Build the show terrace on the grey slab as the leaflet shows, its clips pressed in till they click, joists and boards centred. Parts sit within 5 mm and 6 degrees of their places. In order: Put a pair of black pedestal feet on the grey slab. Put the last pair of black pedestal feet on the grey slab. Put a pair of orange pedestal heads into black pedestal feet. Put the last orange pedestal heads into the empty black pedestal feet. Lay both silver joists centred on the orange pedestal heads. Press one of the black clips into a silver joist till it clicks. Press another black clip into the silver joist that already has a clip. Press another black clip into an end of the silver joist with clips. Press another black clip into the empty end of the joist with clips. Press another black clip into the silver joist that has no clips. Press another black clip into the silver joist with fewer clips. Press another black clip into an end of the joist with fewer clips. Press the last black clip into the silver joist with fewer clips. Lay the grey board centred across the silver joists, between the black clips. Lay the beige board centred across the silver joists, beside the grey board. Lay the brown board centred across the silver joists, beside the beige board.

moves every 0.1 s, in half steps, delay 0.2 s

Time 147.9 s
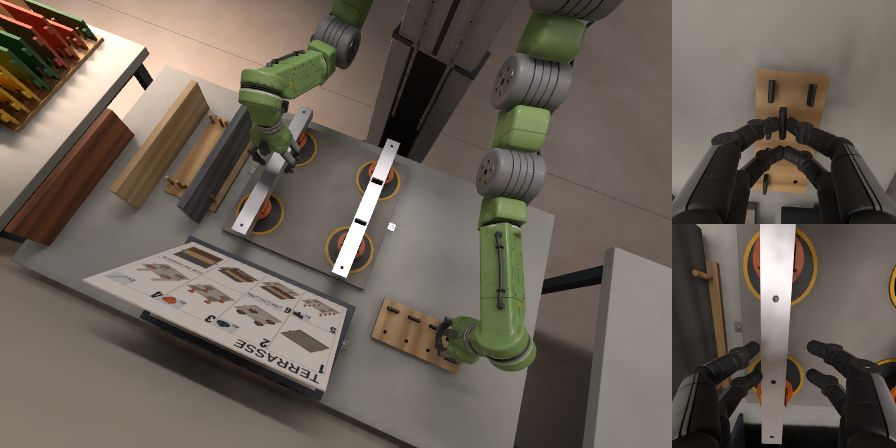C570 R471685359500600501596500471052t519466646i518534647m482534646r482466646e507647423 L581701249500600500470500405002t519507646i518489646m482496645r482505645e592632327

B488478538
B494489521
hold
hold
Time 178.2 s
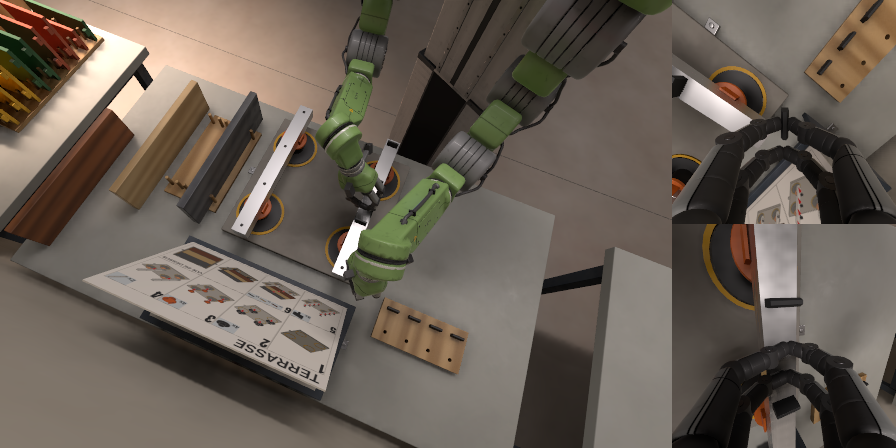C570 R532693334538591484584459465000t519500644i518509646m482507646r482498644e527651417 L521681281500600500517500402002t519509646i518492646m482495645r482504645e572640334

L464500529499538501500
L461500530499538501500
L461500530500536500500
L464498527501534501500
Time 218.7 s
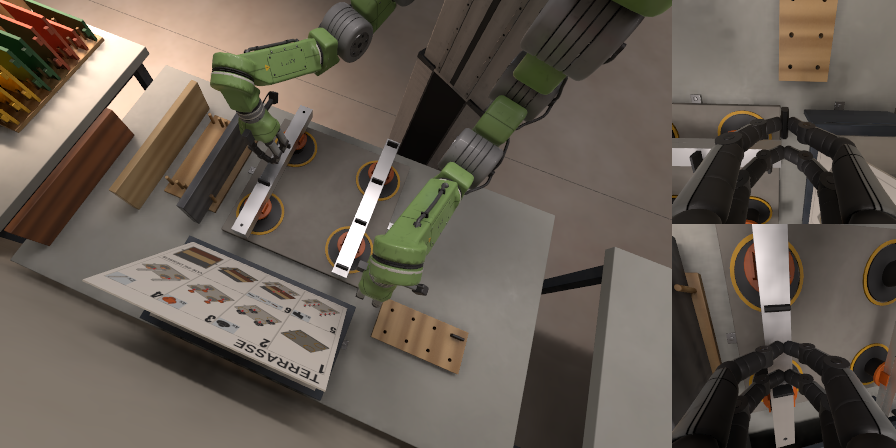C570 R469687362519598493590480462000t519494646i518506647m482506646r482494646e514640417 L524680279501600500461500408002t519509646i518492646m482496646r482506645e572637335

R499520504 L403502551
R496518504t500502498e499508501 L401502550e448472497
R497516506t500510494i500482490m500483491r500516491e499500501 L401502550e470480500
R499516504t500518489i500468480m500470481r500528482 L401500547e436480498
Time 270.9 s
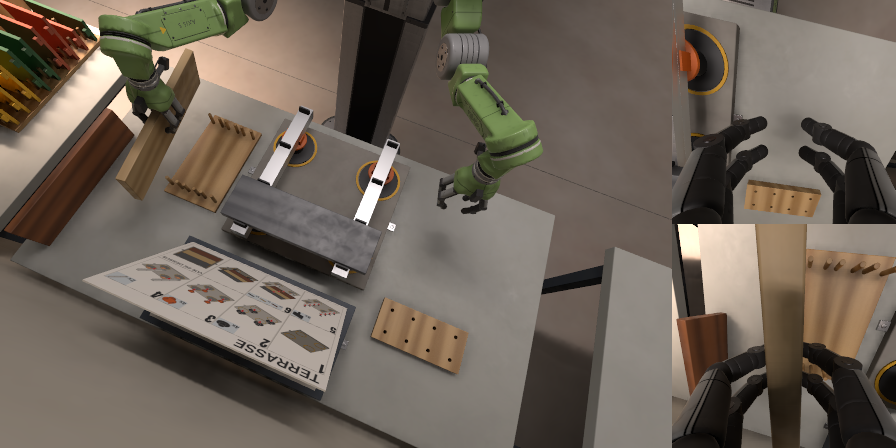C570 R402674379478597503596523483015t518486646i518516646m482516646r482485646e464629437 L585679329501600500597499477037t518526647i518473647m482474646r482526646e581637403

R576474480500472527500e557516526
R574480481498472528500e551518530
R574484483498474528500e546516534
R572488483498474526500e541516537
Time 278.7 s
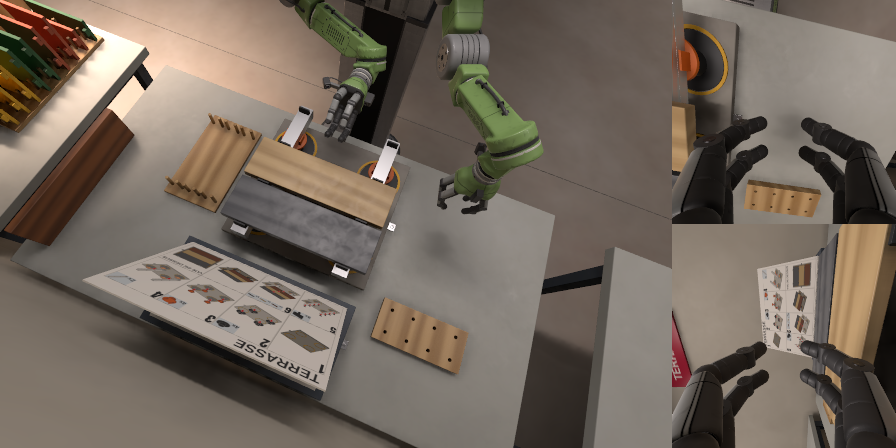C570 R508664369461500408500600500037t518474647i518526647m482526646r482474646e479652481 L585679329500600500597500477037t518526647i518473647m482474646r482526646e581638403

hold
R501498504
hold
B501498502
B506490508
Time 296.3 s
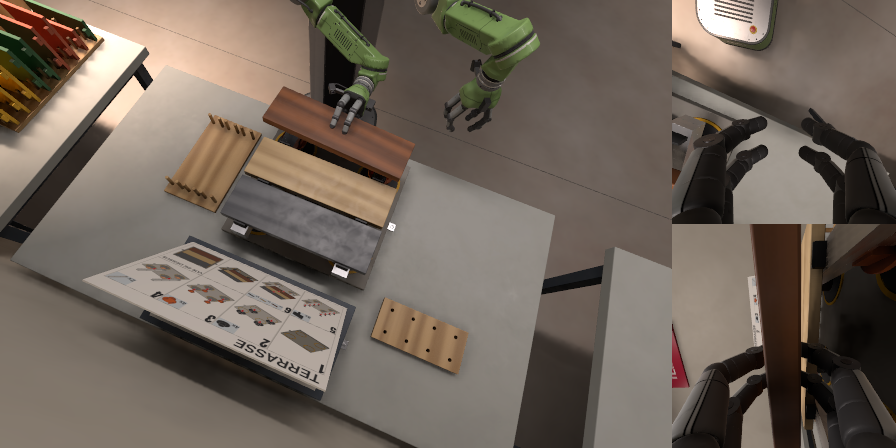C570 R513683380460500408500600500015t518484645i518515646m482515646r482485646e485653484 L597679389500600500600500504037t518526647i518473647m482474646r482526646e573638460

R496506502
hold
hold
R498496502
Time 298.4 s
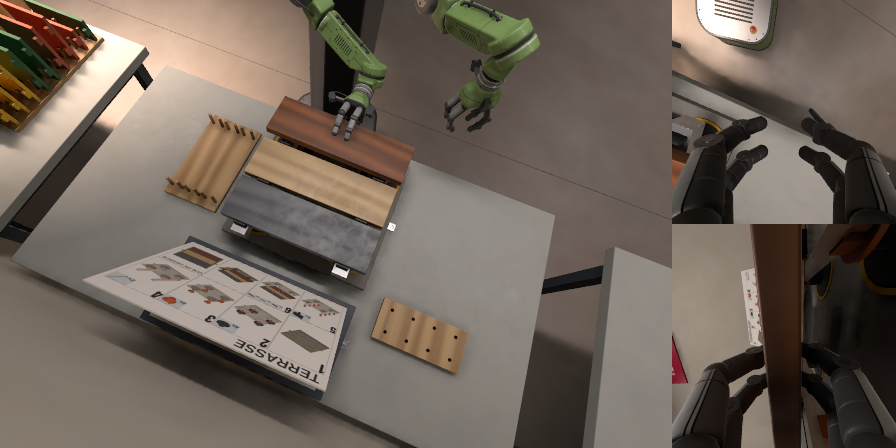C570 R513687379461500408501600499015t518485645i518515646m482515646r482485646e486653483 L597679389500600500600500504037t518526647i518473647m482474646r482526646e573638460

R498504502
R498504502
R498504504
R498504504
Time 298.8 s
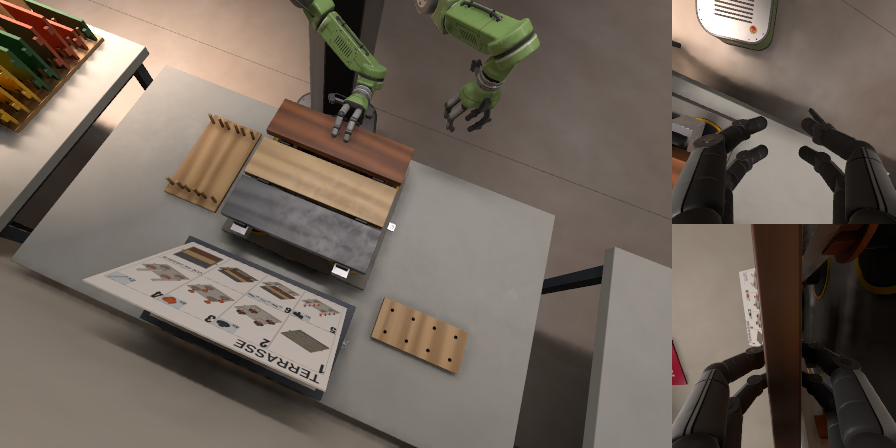C570 R513689379461500408502600500015t518485645i518515646m482516646r482485646e487653483 L597679389500600500600500504037t518526647i518473647m482474646r482526646e573638460

R500506504
R500506502
R498506502
R498504502
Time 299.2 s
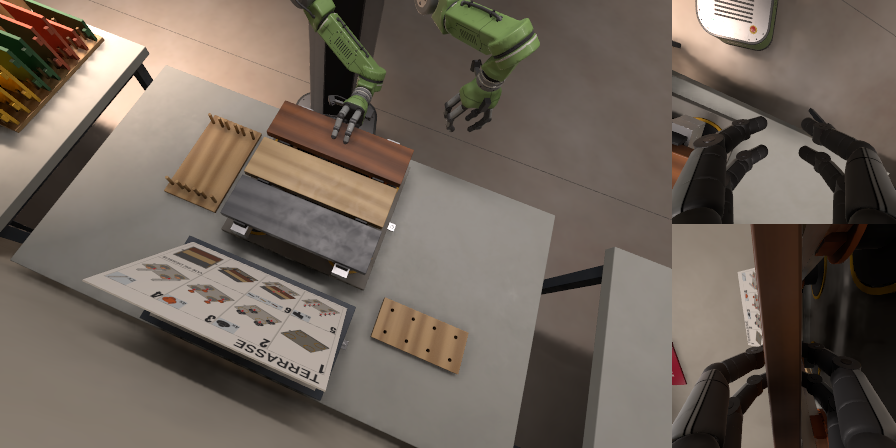C570 R513691379461500408502600500015t518485645i518515646m482516646r482485646e487653482 L597679389500600500600500504037t518526647i518473647m482474646r482526646e573638460

R498504504
R498504504t501522489r500535480
hold
R498500502i500463477m500463477
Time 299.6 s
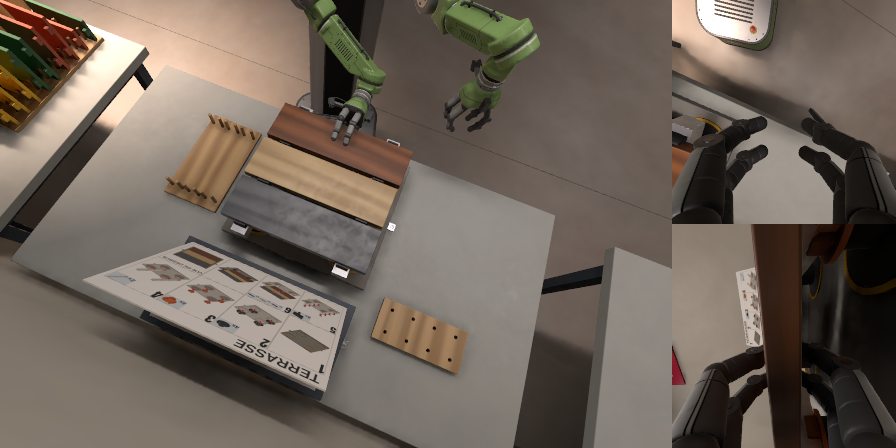C570 R513693379461500408502600500015t518484645i518515646m482515646r482485646e488653481 L597679389500600500600500504037t518526647i518473647m482474646r482526646e573638460

hold
hold
Rt500512495i500479491m500480491r500519492
Rt500501500i500500501m500500501r500501500 L498496502
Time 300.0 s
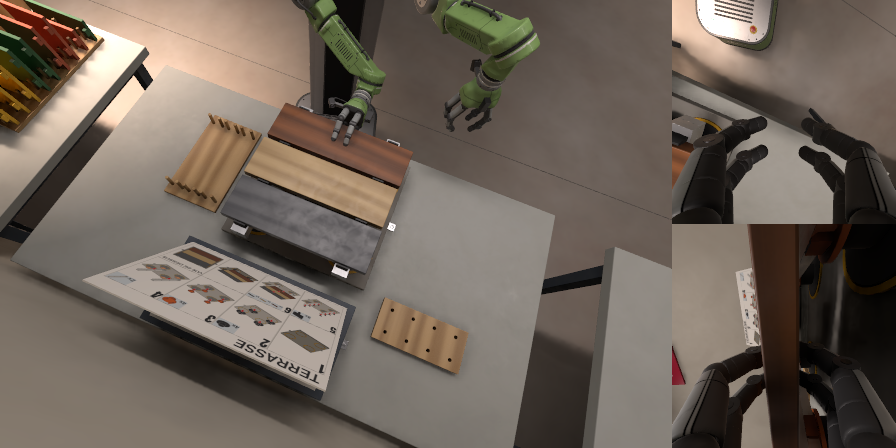C570 R513693379461500408502600500015t519484646i518514646m482515646r482484646e488653481 L597679389500600500600500504037t518526647i518473647m482474646r482526646e573638460

Rt500499500i500501500m500501500r500499500
Rt500499500i500501500m500501500
Rt500499499i500501499m500501499r500499499
R500500506t500498499i500502499m500502499r500499499 L502498504
R507500526t500492500i500510500m500509500r500491500 L525498515
R518500549t500491500r500490500 L551500530
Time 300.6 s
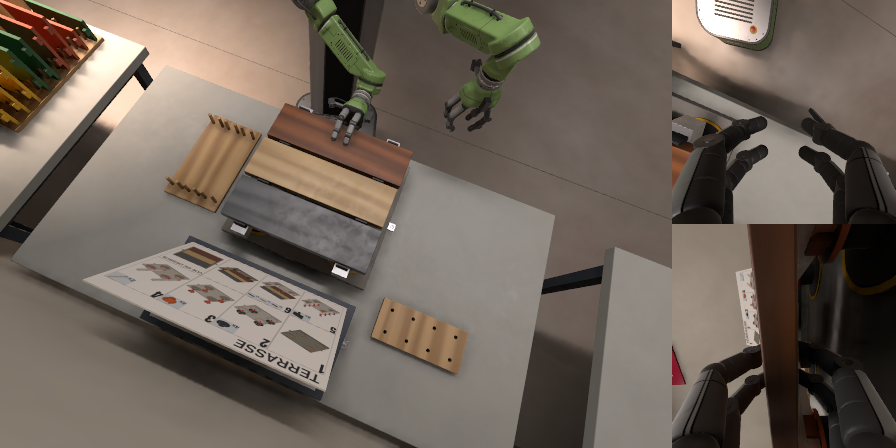C570 R513693379461500408502600499020t519481646i518517646m482518646r482482646e488653481 L597679389500600500600500504037t518526647i518473647m482474646r482526646e573638460

R527500571t500495501r500493501e501504514 L574498541e521496513
R531496583r500498500e499500530 L590498548
R531474579 L596498550
R527452569 L594498550
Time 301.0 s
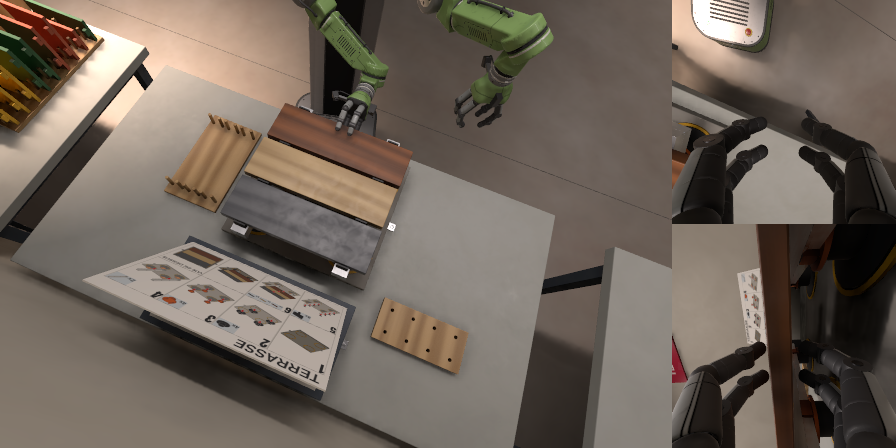C570 R518694391461500408502600500038t519473646i518526647m482526646r482473647e488654487 L610679396500600500600500504037t518526647i518473647m482474646r482526646e577638463

R520430553 L592496548
R514416541 L586498547
R511414536 L570496535
R511420534 L549496526
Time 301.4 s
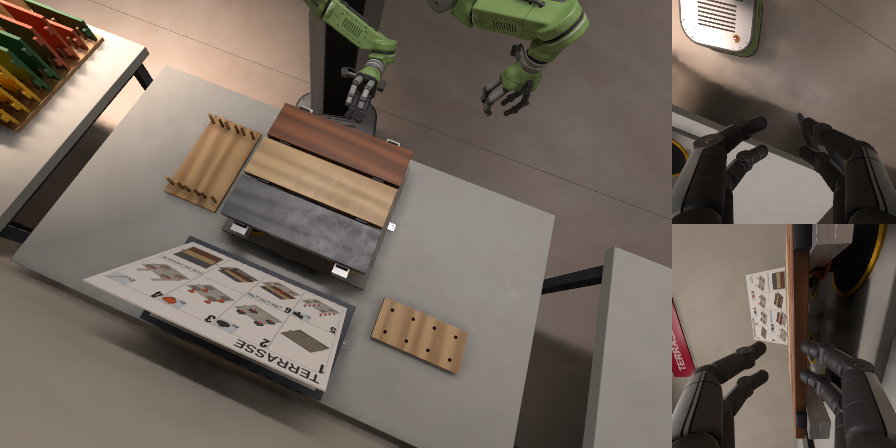C570 R524682404461501408502600500038t519473647i518527647m482526646r482473646e482653494 L631679406500600500600500504037t518526647i518473647m482474646r482526646e584638464

R509436528 L525496515
R505456520
R500476510 L498498502500500500500
R498490504498500500500
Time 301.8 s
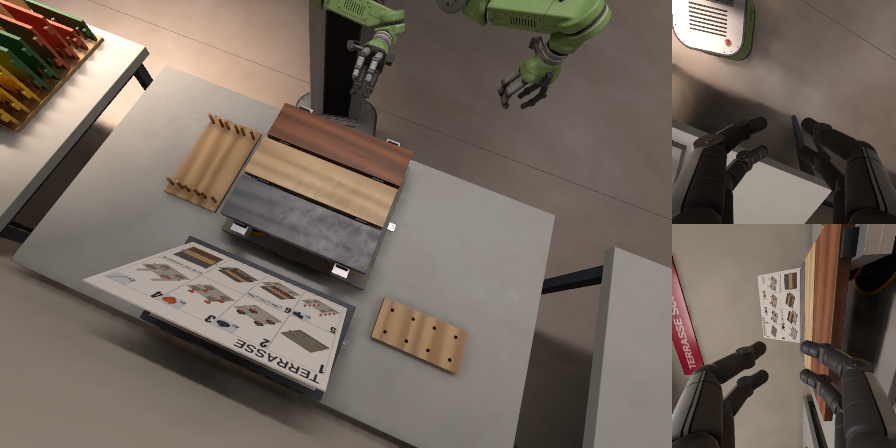C570 R526667411461501408502600500038t519473647i518527647m482526646r482473646e480651496 L640679411500600500600500504037t518526647i518473647m482474646r482526646e588638463

R500496502
hold
R498498502
hold
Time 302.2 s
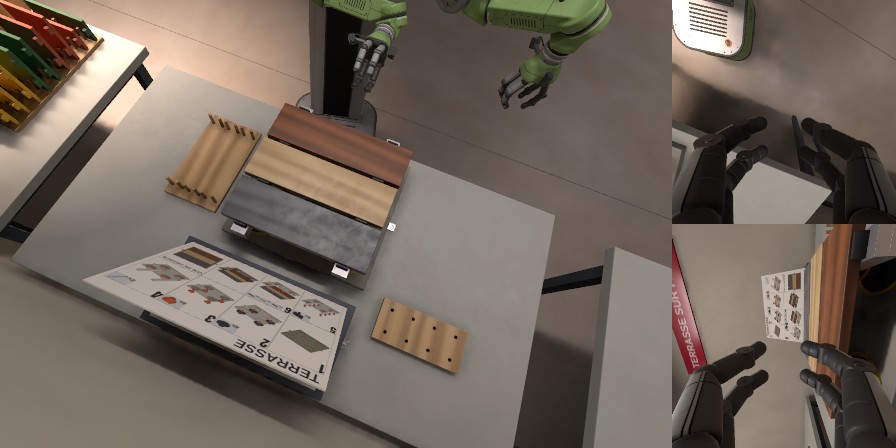C570 R526665411461500408502600499038t519473647i518527647m482526646r482473646e480651496 L640679411500600500600500504037t518526647i518473647m482474646r482526646e588637463

hold
hold
L496496502
R498500502 L494496502
hold
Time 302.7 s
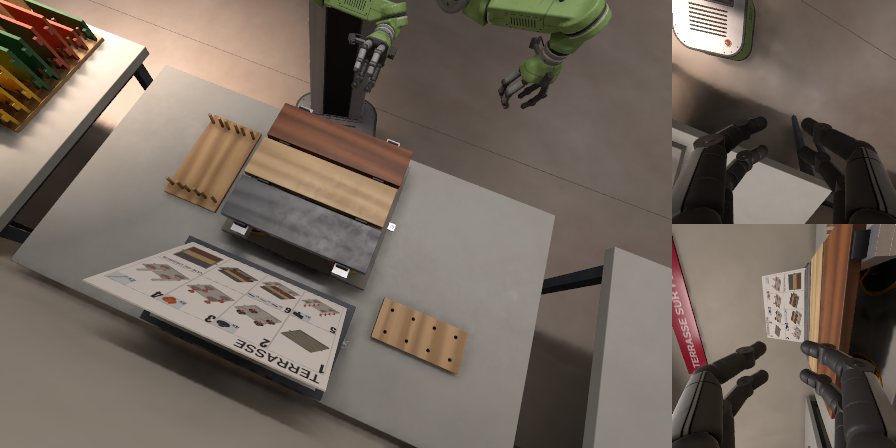C570 R526665411461500408502600499038t519473647i518527647m482526646r482473646e480651496 L640679411500600500600500504037t518526647i518473647m482474646r482526646e588637463

hold
hold
hold
hold
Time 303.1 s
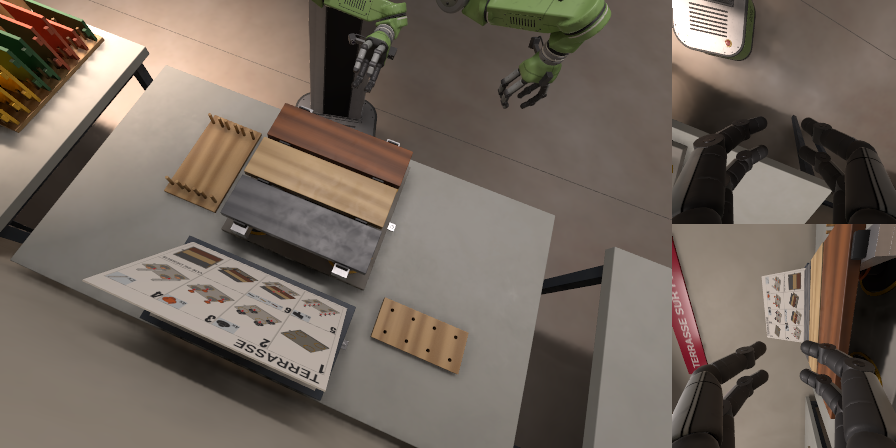C570 R526665411461500408502600499038t519473647i518527647m482526646r482473646e480651496 L639679411500600500600500504037t518526647i518473647m482474646r482526646e587637464

hold
hold
hold
hold
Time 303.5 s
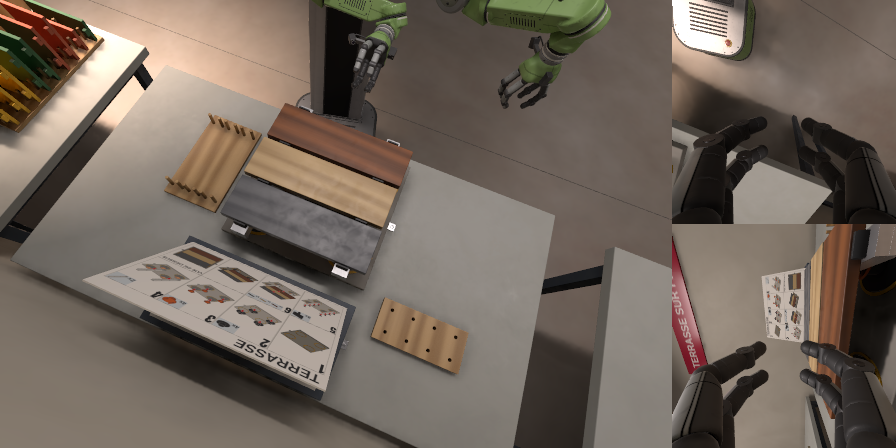C570 R526665411461500408502600499038t519473647i518527647m482526646r482473646e480651496 L639679411500600500600500504037t518526647i518473647m482474646r482526646e587637464

hold
hold
hold
hold
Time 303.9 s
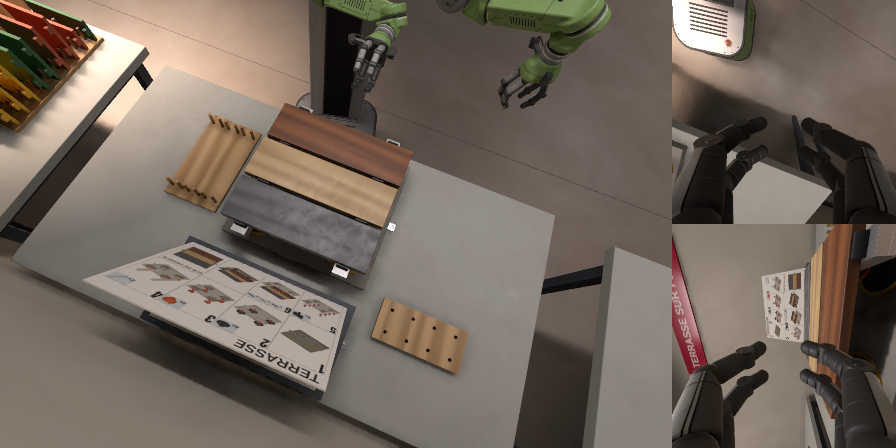C570 R526665411461500408502600499038t519473647i518527647m482526646r482473646e480651496 L639679411500600500600500504037t518526647i518473647m482474646r482526646e587637464

done
